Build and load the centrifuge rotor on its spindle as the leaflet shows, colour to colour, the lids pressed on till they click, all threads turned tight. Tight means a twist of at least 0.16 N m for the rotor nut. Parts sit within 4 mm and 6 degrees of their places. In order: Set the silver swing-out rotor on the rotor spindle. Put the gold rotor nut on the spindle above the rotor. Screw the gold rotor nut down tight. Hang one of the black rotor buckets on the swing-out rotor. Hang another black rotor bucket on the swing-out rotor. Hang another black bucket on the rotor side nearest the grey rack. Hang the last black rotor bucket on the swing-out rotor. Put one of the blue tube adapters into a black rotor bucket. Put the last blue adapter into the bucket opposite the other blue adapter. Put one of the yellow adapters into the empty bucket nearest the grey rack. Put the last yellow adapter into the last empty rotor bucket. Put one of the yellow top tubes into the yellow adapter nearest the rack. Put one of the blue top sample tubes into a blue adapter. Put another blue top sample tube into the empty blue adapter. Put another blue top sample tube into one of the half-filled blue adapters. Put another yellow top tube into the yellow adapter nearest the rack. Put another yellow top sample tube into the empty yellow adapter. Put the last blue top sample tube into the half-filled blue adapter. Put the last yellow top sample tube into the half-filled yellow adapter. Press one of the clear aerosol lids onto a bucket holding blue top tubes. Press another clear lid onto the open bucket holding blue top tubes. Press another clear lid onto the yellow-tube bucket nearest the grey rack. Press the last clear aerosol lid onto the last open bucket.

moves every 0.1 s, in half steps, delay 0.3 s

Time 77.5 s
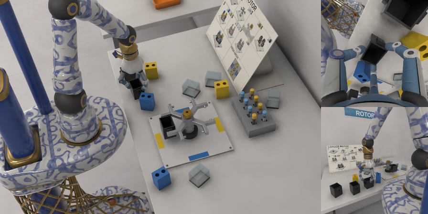C547 R431850608500600500594500535056t500468645i535516646m466516646e392725571

R520426484499484501500
R536438468500468500500
R552452456500454500500
R561462448497444500500
R564474445497440500500
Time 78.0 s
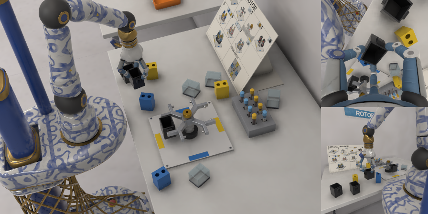C547 R433833606500600500590500543056t500468645i535516646m466516646e388722559

R564480445499440499500
R565484444500440500500m514497496
R565488444500440500500
R565490444499440499500
R564488445499440499500
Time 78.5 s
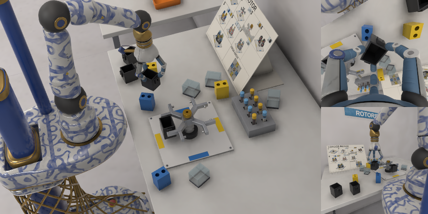C547 R451824590499600501552500585056t500468645i535516646m466516646e390722555

R564490445499440499500i485497496m514497497
R564494445499442499500
R557502449499448499500
R548510457499456499500
R532520473499468499500
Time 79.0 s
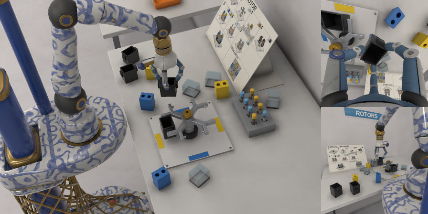C547 R467822577499600501505499600056t500468645i535517646m466516646e395723559

R517524486499482499500
R507516496
hold
Rm515497496
hold
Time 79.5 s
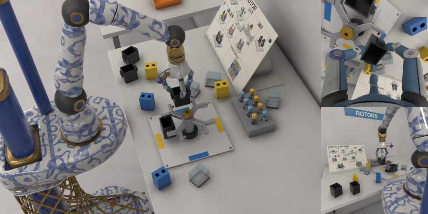C547 R476827569499600500475500597056t500468645i534517646m466516646e404726564

hold
R499502499
R499506499500498500500m515498497
R499510499
R499510499
R499510499
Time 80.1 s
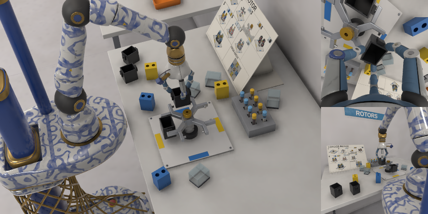C547 R476827569499600500475500597056t500468645i534517646m466516646e405726564

R500510500e504504510
R500510500e505504511
R500510500
R500510500
R500510500
